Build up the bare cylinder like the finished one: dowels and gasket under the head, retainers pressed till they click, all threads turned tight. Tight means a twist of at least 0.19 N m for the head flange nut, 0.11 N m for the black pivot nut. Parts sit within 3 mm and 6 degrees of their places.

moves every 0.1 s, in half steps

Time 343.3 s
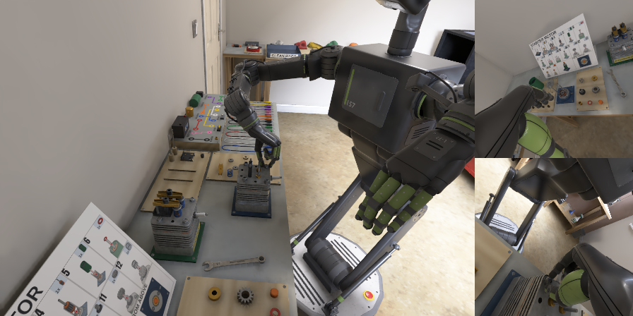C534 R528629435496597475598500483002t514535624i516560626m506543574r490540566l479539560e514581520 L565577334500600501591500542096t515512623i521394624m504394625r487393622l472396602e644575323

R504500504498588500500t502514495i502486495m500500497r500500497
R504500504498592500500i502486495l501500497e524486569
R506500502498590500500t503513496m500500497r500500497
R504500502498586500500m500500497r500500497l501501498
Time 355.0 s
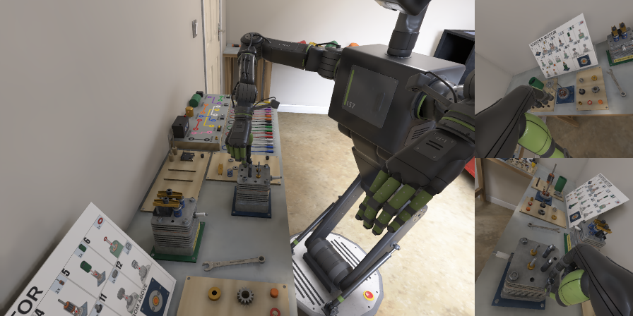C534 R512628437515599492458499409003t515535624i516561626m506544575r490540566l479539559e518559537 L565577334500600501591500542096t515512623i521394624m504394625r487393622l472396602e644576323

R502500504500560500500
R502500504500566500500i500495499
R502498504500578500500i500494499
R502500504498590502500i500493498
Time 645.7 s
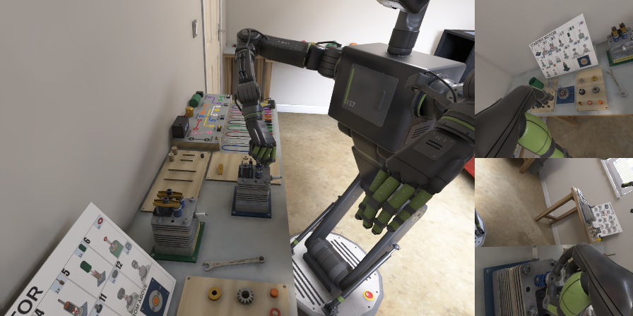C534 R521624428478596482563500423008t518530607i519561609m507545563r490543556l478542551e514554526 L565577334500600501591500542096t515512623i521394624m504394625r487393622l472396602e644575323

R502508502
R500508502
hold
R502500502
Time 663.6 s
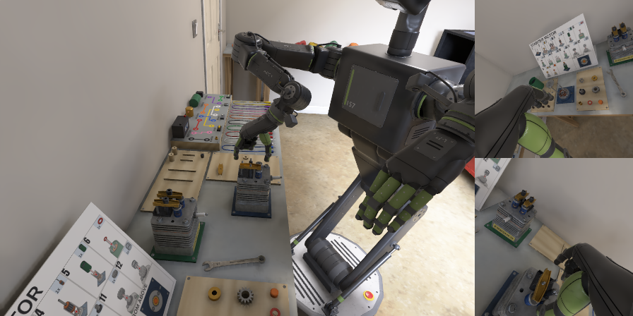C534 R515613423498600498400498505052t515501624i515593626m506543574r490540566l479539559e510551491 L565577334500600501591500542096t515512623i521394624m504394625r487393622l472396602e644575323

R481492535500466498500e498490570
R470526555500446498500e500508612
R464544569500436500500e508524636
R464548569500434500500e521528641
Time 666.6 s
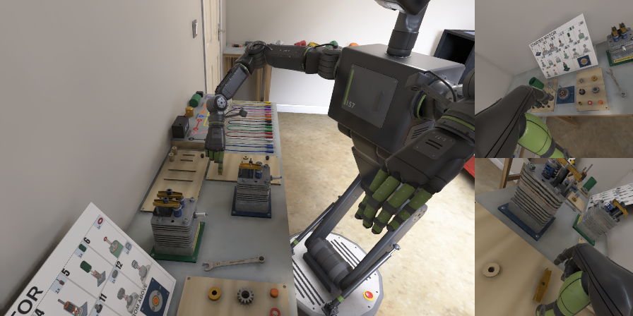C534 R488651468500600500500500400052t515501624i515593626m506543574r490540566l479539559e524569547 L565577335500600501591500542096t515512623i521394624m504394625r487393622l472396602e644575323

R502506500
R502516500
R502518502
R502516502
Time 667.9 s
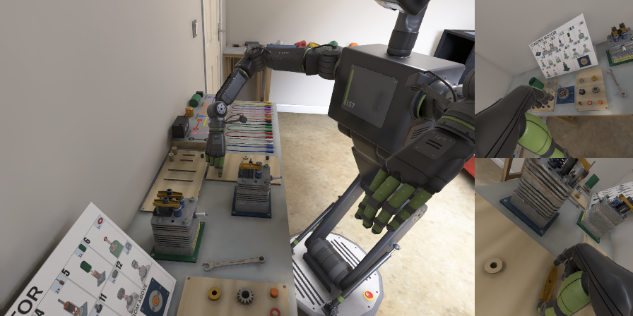C534 R488658468500600500500500400045t515506625i515590626m506543574r490540566l479539559e524572545 L565577335500600501591500542096t515512623i521394624m504394625r487393622l472396602e644575323

Rt500504500i500497500
Ri500496500
Rt500497499i500494500
Ri499500500
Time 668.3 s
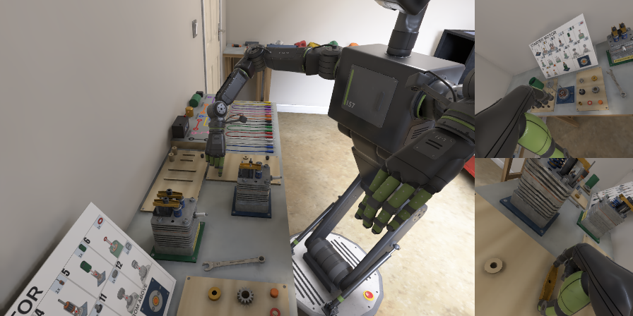C534 R488658468500600500500500400043t515506624i515585625m506543574r490540566l479539559e524572545 L565577335500600501591500542096t515512623i521394624m504394625r487393622l472396602e644575323

Rt500504500i500498500m500500499r500500499
Rt500511500i500492500m500500497r500500497l500500498
Rt500515500i501488500l501500497
Rm500500497r500500497
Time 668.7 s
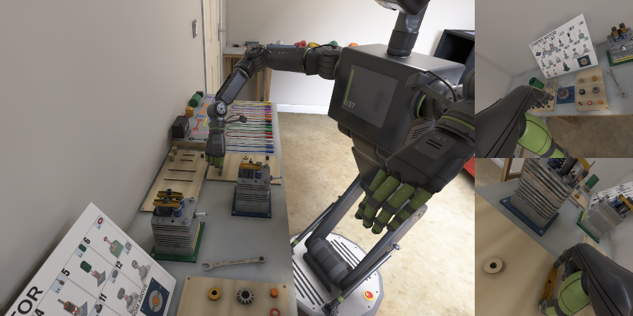C534 R488657468500600500500500400039t515510624i515584626m506543572r490540563l479539557e524572545 L565577335500600501591500542096t515512623i521394624m504394625r487393622l472396602e644575323

Rt501512499i501488499m500500497r500500497l501501497
Rm500500497r500500497
Rm500500497r500500497l500501498
R502498502m500500497r500500497l500500498
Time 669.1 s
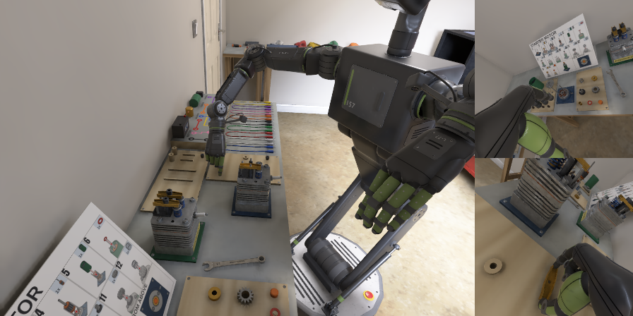C534 R488657468500600500500500400038t515510624i515583625m506543568r490540560l479540554e524572545 L565577335500600501591500542096t515512623i521394624m504394625r487393622l472396602e644575323

R502494502
R502490502m500500497r500501497l500501498
R502488500
R502486500
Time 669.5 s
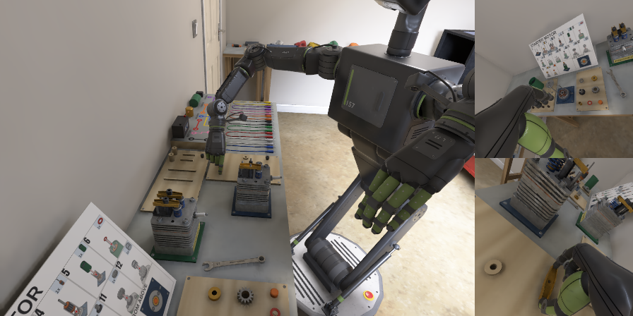C534 R488656468500600500500500400038t515511624i515583625m506543565r490541557l478541552e524571546 L565577335500600501591500542096t515512623i521394624m504394625r487393622l472396602e644575323

R500484500m500501498r500501499l500501499
R500480502
R500476502
R502480502m500501499r499501499e500486502
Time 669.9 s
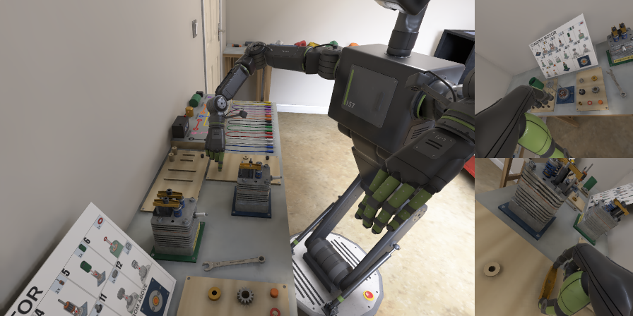C534 R488652468500600500500500400038t515511624i515583625m506544563r490542557l478542551e524569547 L565577335500600501591500542096t515512623i521394624m504394625r487393622l472396602e644575323

hold
hold
hold
hold
R502484498
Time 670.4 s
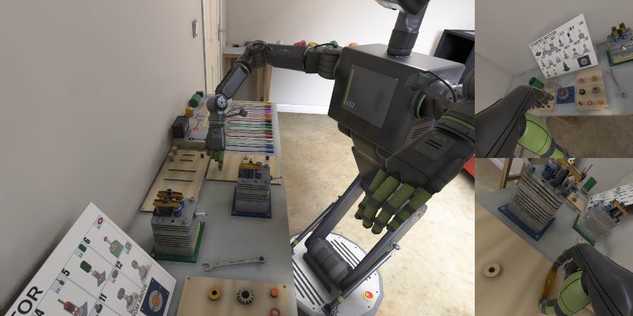C534 R488651468500600500500500400039t515511624i515583625m506545563r490542556l478542551e524568547 L565577335500600501591500542096t515512623i521394624m504394625r487393622l472396602e644575323

R504468496500504500500
R512458488500516500500
R519456477500528500500
R523458471500536500500
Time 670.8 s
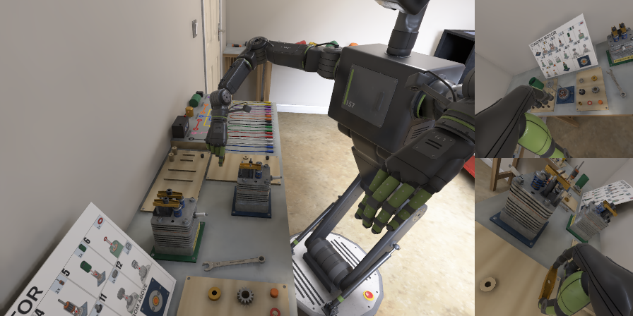C534 R490643465500600500489500401039t515511624i515583625m506545563r490542556l478542551e526564549 L565577335500600501591500542096t515512623i521394624m504394625r487393622l472396602e644575323

R525462469500540500500
R525466467500542500500
R525466465500544500500
R527464465500544500500
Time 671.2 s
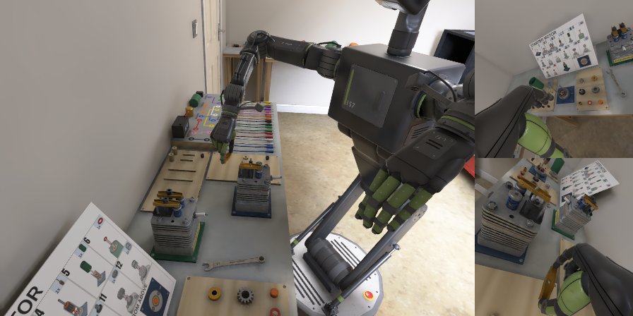C534 R495636458500600500460500408039t515511624i515583625m506545563r490542556l478542551e525559548 L565577335500600501591500542096t515512623i521394624m504394625r487393622l472396602e644575323

R527460463500548500500
R531456457500556500500
R535450453498562500500
R536448449498564500500
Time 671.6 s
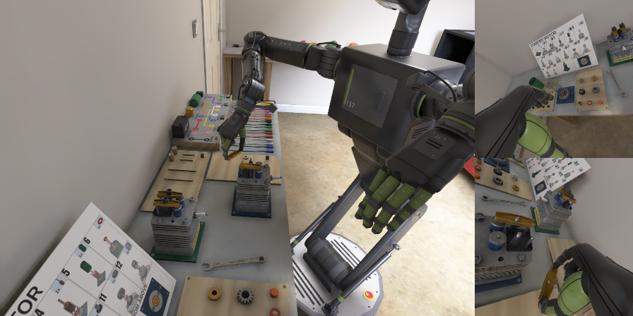C534 R502627449500600500427500432039t515511624i515583625m506545563r490542556l478542551e520558541 L565577335500600501591500542096t515512623i521394624m504394625r487393622l472396602e644575323

R536448449500566500500
R536448451500564500500e458472385
R536448451500564500500e466464377
R537450453500562500500e478466373
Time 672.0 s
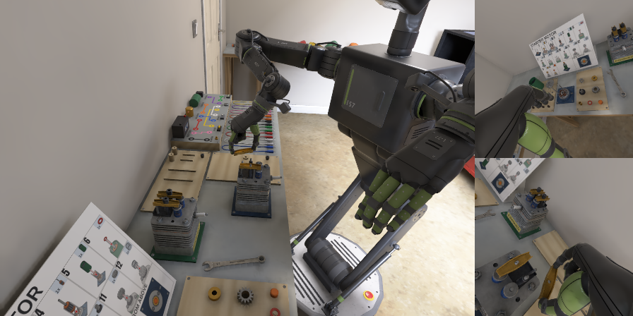C534 R510616438500600499404500473039t515511624i515583625m506545563r490542556l478542551e512553518 L565577334500600501591500542096t515512623i521394624m504394625r487393622l472396602e644575323

R533460459500556500500e488476386
R525484469500542500500
R515506481502526500500
R506520494502514500500
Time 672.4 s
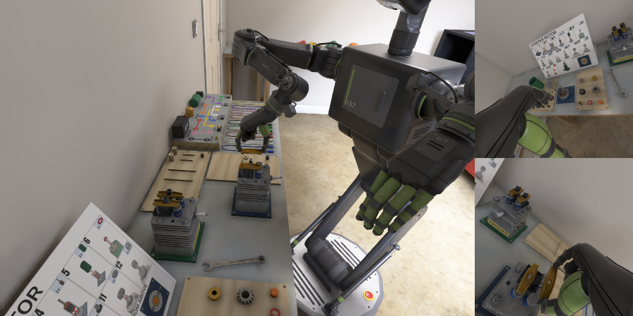C534 R515612430499600499400499505039t515511624i515583625m506545563r490542556l478542551e510550499 L565577334500600501591500542096t515512623i521394624m504394625r487393622l472396602e644575323

R502524502
hold
R502502504
hold
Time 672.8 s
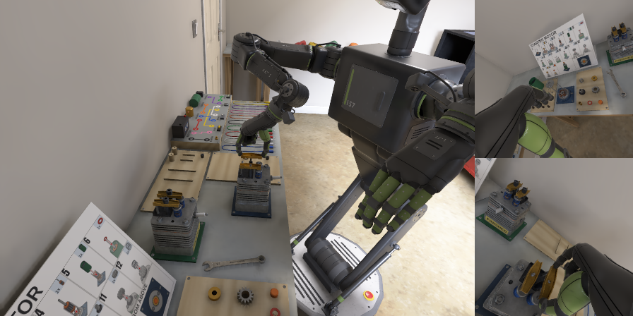C534 R516615430499600500400500508039t515511624i515583625m506545563r490542556l478542551e510552497 L565577335500600501591500542096t515512623i521394624m504394625r487393622l472396602e644575323

R500498502
R500500502
R500504504498500500500
R500506504
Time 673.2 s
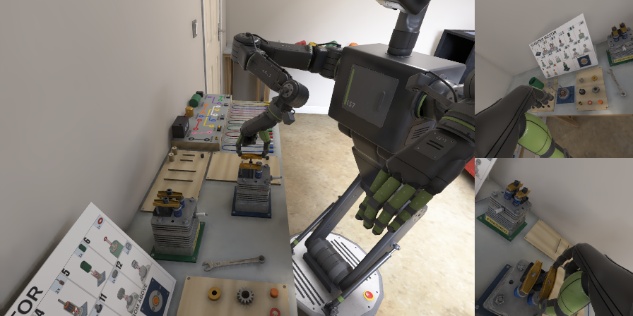C534 R516616430499600499400500507039t515511624i515583625m506545563r490542556l478542551e510553497 L565577334500600501591500542096t515512623i521394624m504394625r487393622l472396602e644575323

R500506504498498502500
R500506504
R500504504
R500504504
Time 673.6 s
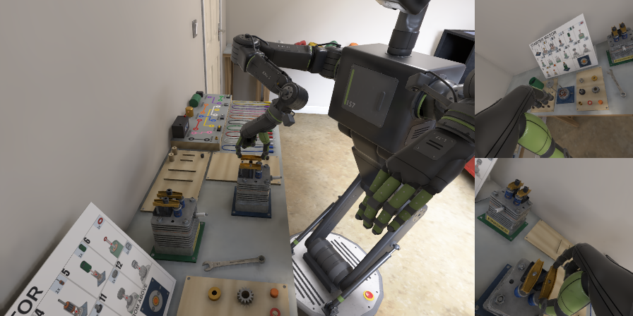C534 R515617430499600498400499507039t515511624i515583625m506545563r490542556l478542551e509554498 L565577334500600501591500542096t515512623i521394624m504394625r487393622l472396602e644575323

R500506502
R502506502
R502506502
R500506504t501514499i501491499r500501500
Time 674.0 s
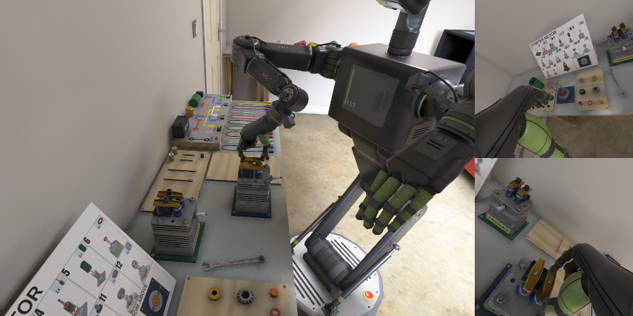C534 R516619430499600498400499506030t515515624i516573625m506545563r489542556l478542551e509555497 L565577334500600501591500542096t515512623i521394624m504394625r487393622l472396602e644575323

Rt500514499
hold
hold
R494502504i500499500
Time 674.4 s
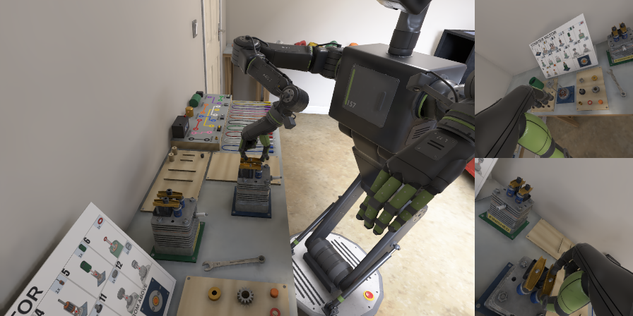C534 R516619430499600498400499506025t515516625i516567624m506545563r489543556l478542551e509555497 L566577334500600501591500542096t515512623i521394624m504394625r487393622l472396602e644575323

Rt501511498i500500501
Rt500505499i499507501m500499503r500498502l500500501
Rt500494500i499517502m500498507r500499504l501498505
Rt500489500i499522501m500499507r500498509
Rt500489500i499521500m500499508l500499503
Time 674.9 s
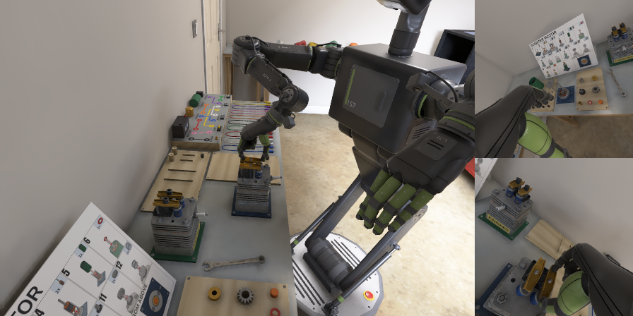C534 R516619430498600498400499506035t515510624i515577625m506543569r490541560l479540555e509555497 L565577334500600501591500542096t515512623i521394624m504394625r487393622l472396602e643575323

Rt500492500i499518499m500500506l500500502
Rt500497500i500517499r500500502l500500502
Ri500516499
Rt500501500i500502500l500500502
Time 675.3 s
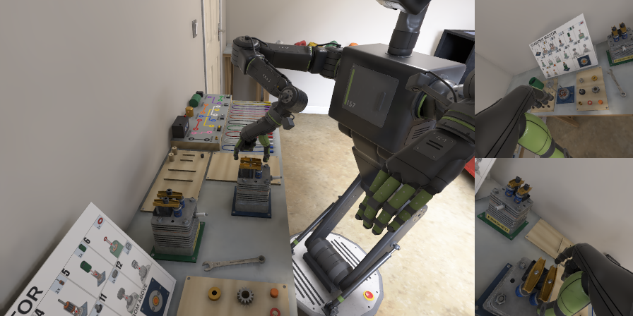C534 R515620430499600498400499507052t515503624i515596624m506543574r490541565l478540558e509555497 L565577334500600501591500542096t515512623i521394624m504394625r487393622l472396602e644575323

R502498502i500495501
Ri500493501
Rl501499501
R502494502
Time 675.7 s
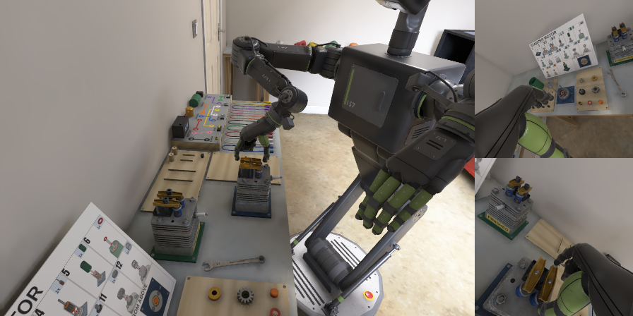C534 R515620430499600498400499507048t515504624i515590625m506543574r490541566l478540559e509555497 L565577334500600501591500542096t515512623i521394624m504394625r487393622l472396602e644575323

R500488502i500499500
R500480502
R500478504
R502480504
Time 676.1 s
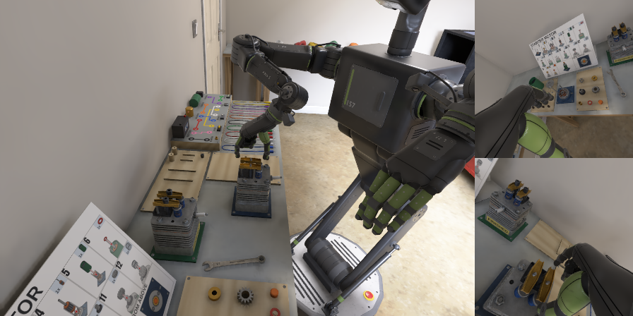C534 R515617430499600498400499506048t515504624i515590625m506543574r490541566l479539560e509554498 L565577334500600501591500542096t515512623i521394624m504394625r487393622l472396602e644575323

hold
hold
R500498502
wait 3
R500498504
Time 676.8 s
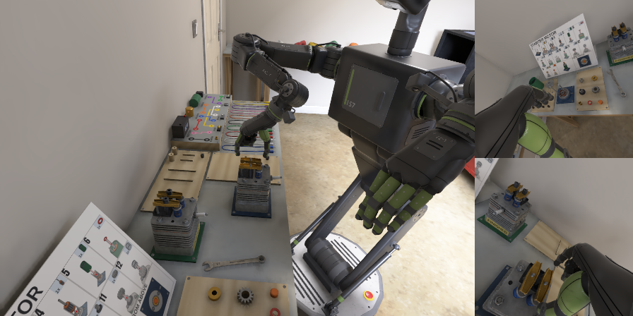C534 R515615430499600498400499507048t515504624i515590625m506543574r490541566l479539560e510553498 L565577334500600501591500542096t515512623i521394624m504394625r487393622l472396602e644575323

hold
hold
R498484510500496500500t500502500i500497500e502484512
R491472518500486500500t500512500i500488500
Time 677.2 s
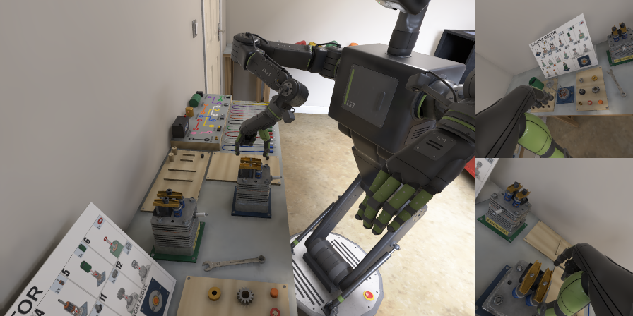C534 R515614430499600498400499505047t515504624i515589625m506543574r490541566l479539560e510552499 L565577334500600501591500542096t515512623i521394624m504394625r487393622l472396602e644575323

R475488539500466500500i500488500
R458514557500446500500t500511500i500488500
R448532574498434500500t500509500i500488500
R444538578498430500500t500509500i500489500e551526658
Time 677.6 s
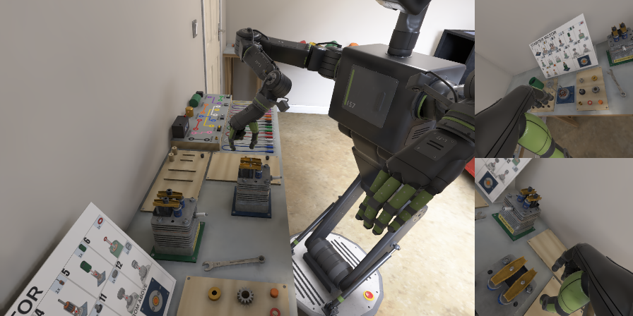C534 R506616441499600498405499470026t515517624i515574626m506543574r490541566l479539560e513554525 L565577334500600501591500542096t515512623i521394624m504394625r487393622l472396602e644575323

R444540576498426500500t500509500i500495500e565524644
R446538572498426502500t500501499i500496499e566520616
R454532564498438502500t501514496i502483495m500500498r500500498l500500498e553506578
R460526553498450502500t500503499i500496499m499500500r500499500l501500500
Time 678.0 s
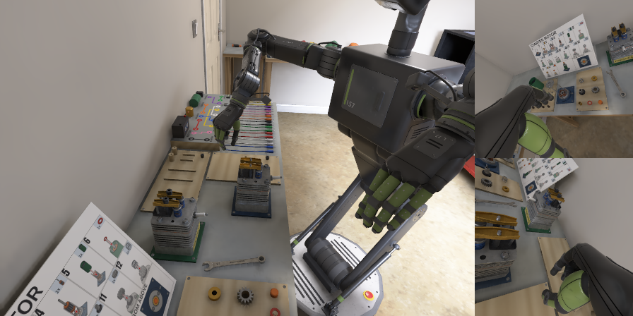C534 R495624457500600498432498426013t515526623i516564624m506543574r490541565l479539559e526557549 L565577335500600501591500542096t515512623i521394624m504394625r487393622l472396602e644575323

R463524545498456500500t501518496i502485496m500500498r500500499l500500499
R465522543498456500500t500495502i499507502m500500501r500500501l500500501
R465520545498456502500t500495502i499508502r500500501
R467520545500458502500e504526508
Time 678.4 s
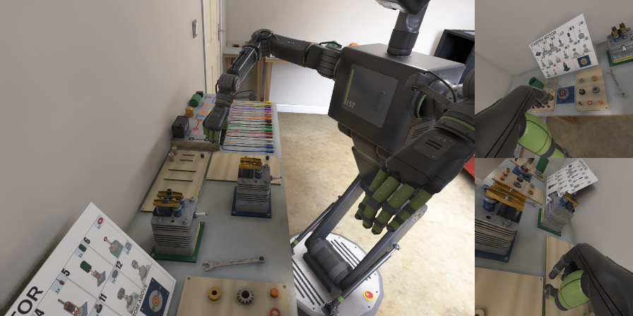C534 R487629466500600496459497409007t515530623i516561624m506543574r490540566l479539559e530559554 L565577335500600501591500542096t515512623i521394624m504394625r487393622l472396602e644575323

R467522545500456502500e498534504
R466524549500450502500e494536492 Le498500500
R460524553500446502500e487540482
R456528557498440502500
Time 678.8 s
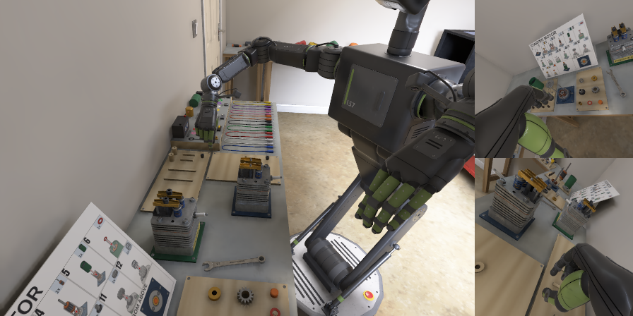C534 R478635477501600497493497400013t515527624i515566625m506543574r490540566l478539559e529567553 L565577335500600501591500542096t515512623i521394624m504394625r487393622l472396602e644575323

R450534564498434502500
R452538562498438502500
R464544549500450502500
R477544533500468502500
